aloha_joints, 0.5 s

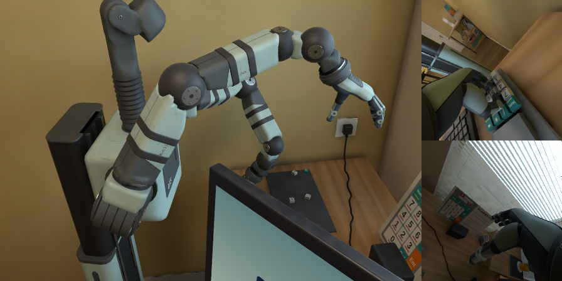R joints 155 -15 33 59 39 -54 -4, 562 15 564, 0 0 -100, 100 0 0, 81, tips 13 -10 103, 18 89 104, 3 90 105, -11 90 102. L joints 88 51 45 101 62 -23 150, 267 315 24, 1 1 -100, 96 26 2, 6, tips 15 -25 90, 15 -51 91, 6 -38 53, -8 -36 47. Torso joints 736. Base. Camera 402 -822 1065, -16 81 -56, 99 16 -6
[1.542, 0.885, 0.789, 1.763, 1.083, -0.395, 2.623, 0.08, 0.015, -0.025, 0.090, 0.015, -0.051, 0.091, 0.006, -0.038, 0.053, -0.008, -0.036, 0.047, 2.712, -0.259, 0.569, 1.034, 0.681, -0.938, -0.078, 1.00, 0.013, -0.010, 0.103, 0.018, 0.089, 0.104, 0.003, 0.090, 0.105, -0.011, 0.090, 0.102, 0.736, 0.000, 0.000, 0.000]

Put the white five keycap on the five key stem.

[1.534, 0.881, 0.788, 1.758, 1.075, -0.392, 2.622, 0.09, 0.015, -0.024, 0.090, 0.015, -0.052, 0.091, 0.006, -0.037, 0.054, -0.008, -0.036, 0.048, 2.712, -0.259, 0.569, 1.035, 0.681, -0.938, -0.078, 1.00, 0.013, -0.010, 0.103, 0.018, 0.089, 0.104, 0.003, 0.090, 0.105, -0.011, 0.090, 0.102, 0.736, 0.000, 0.000, 0.000]
